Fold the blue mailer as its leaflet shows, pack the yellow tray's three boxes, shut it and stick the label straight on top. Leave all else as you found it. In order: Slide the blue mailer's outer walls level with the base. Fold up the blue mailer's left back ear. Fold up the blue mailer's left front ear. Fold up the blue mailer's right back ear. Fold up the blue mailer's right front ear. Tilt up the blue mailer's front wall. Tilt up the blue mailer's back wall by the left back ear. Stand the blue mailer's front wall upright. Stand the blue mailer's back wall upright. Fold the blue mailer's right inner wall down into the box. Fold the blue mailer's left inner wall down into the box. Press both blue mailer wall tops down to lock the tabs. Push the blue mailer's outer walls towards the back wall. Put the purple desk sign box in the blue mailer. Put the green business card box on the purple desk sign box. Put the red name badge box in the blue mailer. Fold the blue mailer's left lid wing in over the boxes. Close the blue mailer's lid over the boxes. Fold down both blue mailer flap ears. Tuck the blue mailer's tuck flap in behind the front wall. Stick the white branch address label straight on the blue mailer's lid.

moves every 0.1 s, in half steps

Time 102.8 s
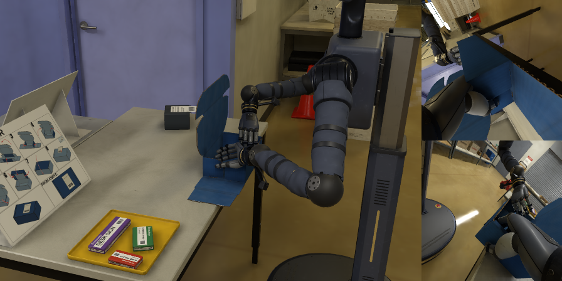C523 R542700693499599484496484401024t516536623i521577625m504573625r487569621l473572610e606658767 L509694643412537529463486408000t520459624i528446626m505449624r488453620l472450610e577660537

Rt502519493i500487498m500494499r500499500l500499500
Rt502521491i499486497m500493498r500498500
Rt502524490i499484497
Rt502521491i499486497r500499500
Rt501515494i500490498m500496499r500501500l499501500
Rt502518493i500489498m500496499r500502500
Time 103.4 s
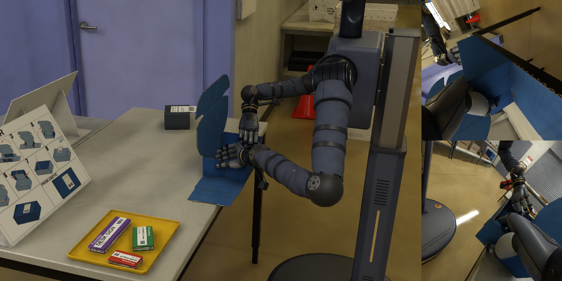C523 R542700693499599484496484401022t515536623i521575625m504571624r487568621l473571610e606658767 L509694643412537529463486408000t520459624i528446626m505449624r488453620l472450610e577660537

Rt501516494i500491498m500497499
Rr500498500l500499500
Rt502519493i500489498m500496499r500498500
Rt502523491i499486498m501494499r500497500
Rt502524490r500499500
Ri499485497
Rt503525489m500494498r500499500l500498500
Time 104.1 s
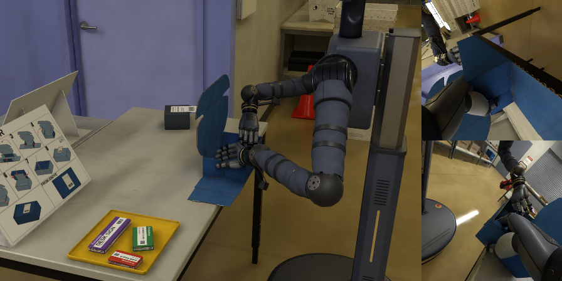C523 R542700694499599484496484401020t515537623i521574625m504570625r487567621l472571610e606658768 L509694643412537529463486408000t520459624i528446626m505449624r488453620l472450610e577660537

Rr500498500
hold
Rr500501500
Rm500495499
hold
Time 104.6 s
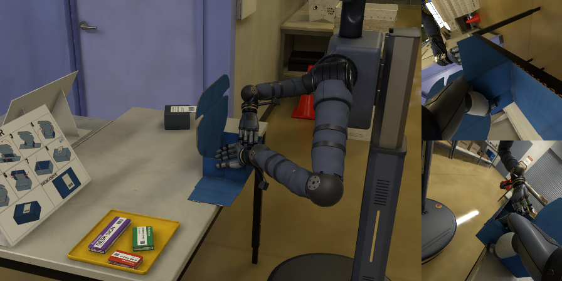C523 R542700694499599484496484401017t515538623i521572625m504568624r487566621l472569610e606658768 L509694643412537529463486408000t520459624i528446626m505449624r488453620l472450610e577660537

Ri500487497r500498500
Rt503525489
hold
Rl500499500
Rr500502500
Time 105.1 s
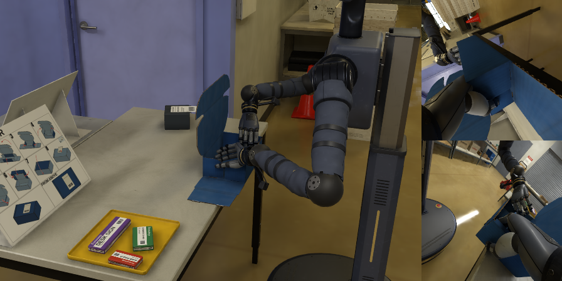C523 R542700694499599484496484401016t515539623i522571625m504567624r487564621l472569610e606657768 L509694643412537529463486408000t520459624i528446626m505449624r488453620l472450610e577660537

Rm500496499
hold
Ri499487497r500497499
Rt503525489m500496499r500497499
hold
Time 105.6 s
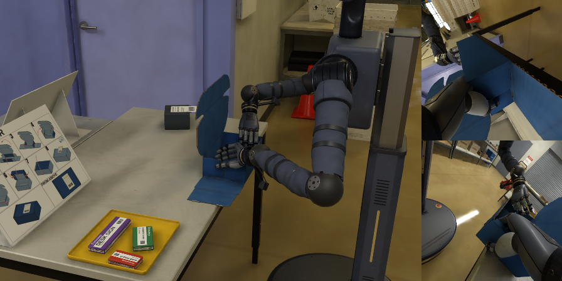C523 R542700694499599484496484401014t515539623i522570625m504566624r487564620l472568610e606657768 L509694643412537529463486408000t520459624i528446626m505449624r488453620l472450610e577660537

Rl500499500
Ri499487497m500496499l500498499
Rm500496499
R496500495502500501500t502516493i499491498m500497499l500499500
R496502491507504500500t500504499i500499500m500501500l500501501
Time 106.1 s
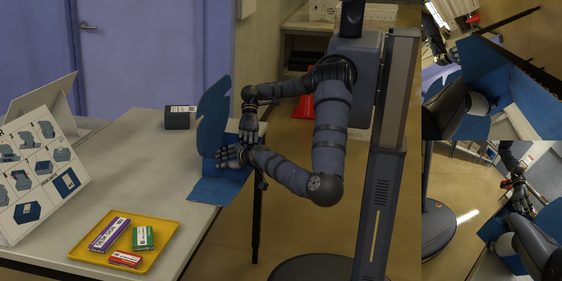C523 R542701694499599485496485401008t516543622i521568624m504564624r487564620l472566609e606658768 L509694643412537529463485408000t520459624i528446626m505449623r488453620l472450610e577660537

R495502488511508497500t499498500i500502500m500502500r500501500l500503501
R495502485513510498500t499497500i500504500m500504500r500503500l500504500
R495506488514510499500t498497499i500505500m500505500r500504500l500505500
R495508488514510499500t498497499i500506500m500505500r500505500l500505500
R495506488513510498500t498487500i500505501m500505501r500505501l500504500
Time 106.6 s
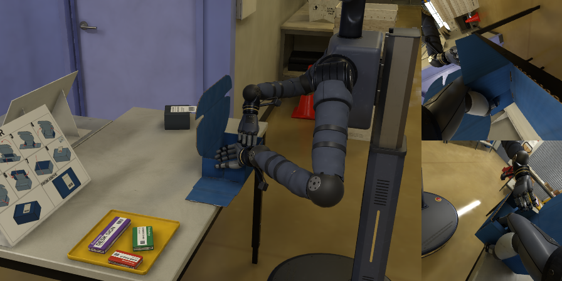C523 R541701691500600498486498401024t517533623i521574624m504570624r487568620l472573610e603658766 L509694643412537529464485408000t520460624i528446626m505449623r488453620l472450610e577661538

Rt498485501i500502501m500502502r500504501e488498500
Rt498485500i500498500r500503501
Rt499493501i500496500
R499502502t500499500
Rt500505501i500497501m500495500r500496500l500496500
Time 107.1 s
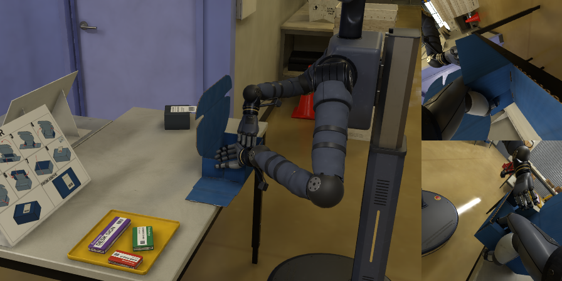C523 R541702691500600500485500401038t514519624i521572625m504571626r487572621l472574610e601658766 L509694643412537529464485408000t520459624i528446626m505449623r488453620l472450610e577661538

R499500502497498501500t501506500i500496500
R500498504497496501500i500495500m500494500r500495500l500496500
R501498505496494500500t500505500i500494500m500494500r500496500l500495500
R501498505496494500500t500504500i500495500m500494500r500496500l500495500
R499498506493494500500t500504500i500495500m500494500r500496500l500495500
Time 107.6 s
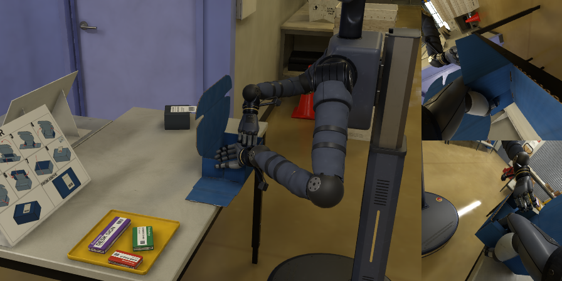C523 R542701692500600496489496401021t515527624i521565626m504562626r487565621l472567610e602657767 L509694643412537529464485408000t520459624i528446626m505449623r488453620l472450610e577661538

R499498506490494501500t500505500i500494500m500494500r500496500l500494500
R500498507488494500500t500505500i500495500m500494500r500496500l500494500
R500498507488494500500t500505500i500499500m500499500r500495500l500494500
R499498509490494501500t500505500i500500499m500500499r500495500l500494500
R499498509490494501500t500505500r500495500l500494500
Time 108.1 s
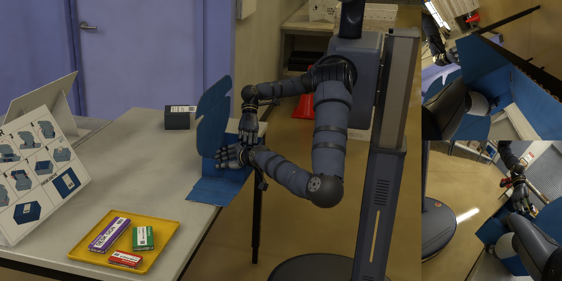C523 R542700693499599486495486401014t515534624i521565626m504561627r487558621l472558610e605657768 L509694643412537529464485408000t520459624i528446626m505449623r488453620l472450610e577661538

Rt500505500r500495500l500494500
R500500504t500505500r500495500
Rt500505500r501500500
Rt500501500r500500499l500502499
Rt501511495i499491497m500494497r500499499l500504499
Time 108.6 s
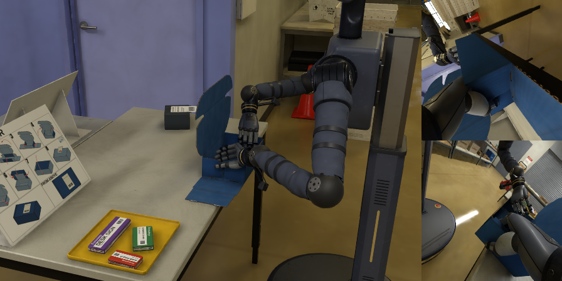C523 R542700693499599484496484401011t516538625i521566626m504561626r487557622l472554609e605657768 L509694643412537529464485408000t520459624i528446626m505449623r488453620l472450610e577661538

Rt502522490i499485495m500491496r500496498
Rt503528486i499481494m500489495r501495498
Rt503526487
R499502502t502523489i500484495
R499514502t501519492i500486496m501492497r501496499
R499526502498500499500t500516493i500488496r500497499
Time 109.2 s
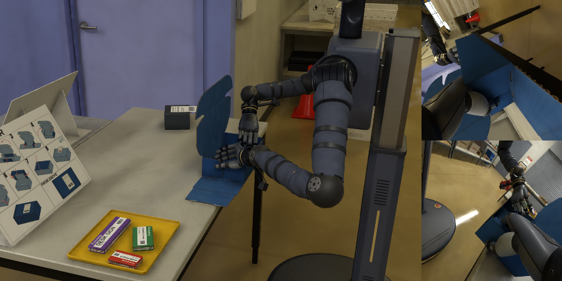C523 R542701693499599483496483401007t516540623i521565626m503560626r488556621l472557609e605657768 L509694643412537529464485408000t520459624i528446626m505449623r488453620l472450610e577661538

R500534504494500499500t500515494m501494497
R500538504489500498500t500514495i499490497m501494498r500498499
R500542504492500498500t500513495m501495498
R500546504t500513496i499491498
R500550507r500499500
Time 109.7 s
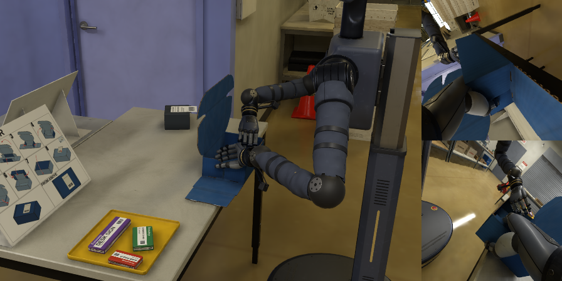C523 R542702693498598478496478403008t517539624i521564625m504559625r487555621l472557609e607659767 L509694643411536529464485408000t519460624i528446626m505449623r488453620l472450610e578661538

R500550507t499513496
hold
R499544509i500493499
Rt498513496
hold
R499538509t499509497i500495499m500498499 L493514500t500480491i493513495m500503499
R501524510t500503499i500499500m500499500 L493508500494500490500t500494498i498503499m500501500
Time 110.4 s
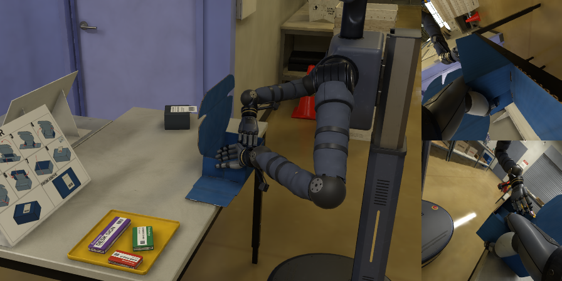C523 R542704692499598479495479402008t518538624i520563625m505558625r487554621l472557609e606659767 L509694643411535529464485408000t519459624i527446626m505449624r488453620l472450610e578661538

R501510510t500499500i500501500m500501500r500501500l500501500 L493500500494500487500t500501500i501499500m500499500r500499500l500499500
R499508509t500498500i500502500m500502500r500503500l500503500 Lt500503500i502498499m500498499r500497500l500497500
R503506502497500501500t500497500i500504500m500504500r500504500l500504500 L497502501498500496500t500503500i502497500m500497500r500496500l500496500
R511500490502510501500t499495500i500505500m500505500r500506500l500506500 Lt500504500i501495500m500495500r500494500l500495500
R514490480509520501500t498484500i500514500m500513501r500513500l500512501 L500500500t498513500i500486500m500488501r500488501l500481500
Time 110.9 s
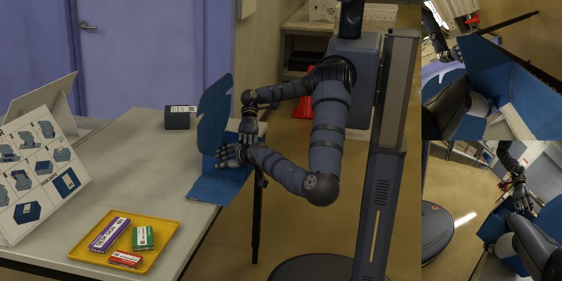C523 R542704693499598480492480402017t518533624i521568625m504562625r487558621l472561609e608659768 L509694643413541528463485408004t519464624i528442626m505446624r488449619l472446610e574660537

R502482485517522499500t497476500i500521500m500519501r500524500l501519501 Lt497512500i497488499m500487501r500489501
R487480495520518498500t498472500i500525500m500523501r500530500l500527499 Lt497508500i495492499r500490501
R479486499518510497500t499476500i500524500m500525500r500525501l500523497 Lm499495501r500491501
R481492500516504496500t500483500i500515500m500519500r500517500l499521494 Lt498500500i496500500
R483496501515504498500t500489500i500505500m500515499r500511500l500512495 Lt499500500
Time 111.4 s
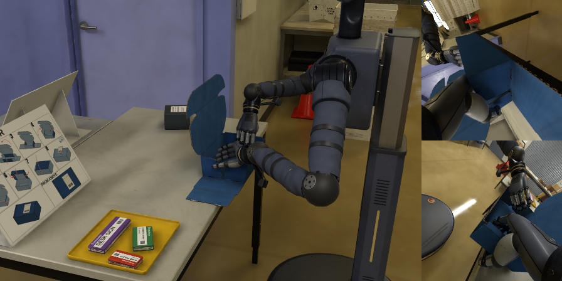C523 R540700691499600495479495402079t516502625i521600626m504591626r487591622l472591608e603657767 L509694643413541528463485408027t516474624i523431625m504433625r488434621l472429610e574660537

R483496501514504497500t499492499i501500500r500509499 Lm500499500
R481496500514502497500r500506500l500502499
R480498502515502498500l500499501
R480500502515504498500i500502499l500499501
R483504501513504498500l500501500 L501496498
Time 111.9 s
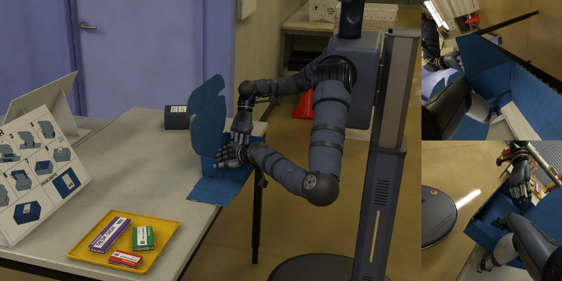C523 R535699693503599510476511404094t515491624i521599626m504602625r487602622l472600605e594656764 L509694643413541528463485408028t515475624i521431625m504432625r488432621l472429610e574660537

R490512497508502498500 L504478498499500497500e496492495
R497520493 L504462498497500493500e486484492
R498524492503500499500i500504499 L505454499497502493500e480480490
R500524493 L504452498497502493500
R500524496 L505454496498500492500
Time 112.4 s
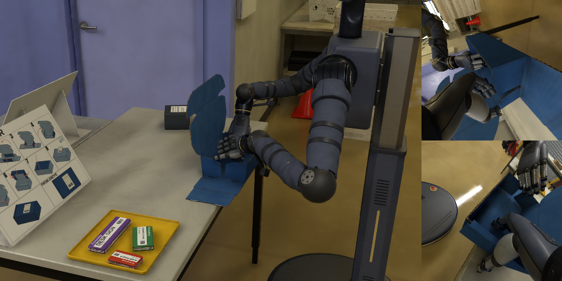C523 R533702691503599514475514404093t515491624i521600626m505598624r487602622l472601604e592657762 L510684642416546528462485409028t515475624i521431625m504432625r488432621l472429610e571655535

R501524498i500503499m499505501 L502460497498498492500
Rt500502501 L501478498
Ri500503499m498508502
Rt501503501m498509502 L496500500
Ri500504498m498510502
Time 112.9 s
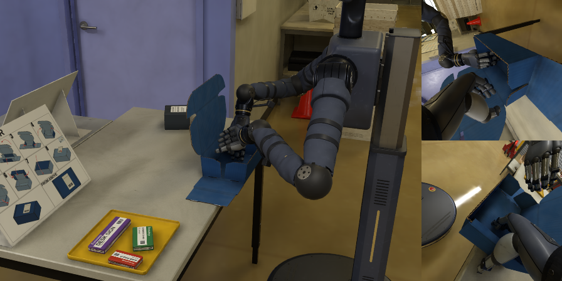C523 R533702691502599512475512404093t514491624i521600626m505597625r487602622l472601604e592658762 L511678642417549527462485409028t515475624i521431625m504432625r488432621l472429610e568653534

Ri500504498m498511501 L497502493500500496500t500505500i500495500m500495500r500494500l500495500
Ri500504498m498513501 L499506471501498482500t500514500i500487500m500486500r500486500l501487500
Ri500505498m497514501 L502508450504494470500t500522500i500479500m500479500r500483501l500483500
Ri500505497m497515500 L502508438505492464500t500526500i500475500m500474500r500480501l500481497
R502524501i500506496m497516500 L502510438504492463500t500525499i499479500m500475500r500474500l500481493
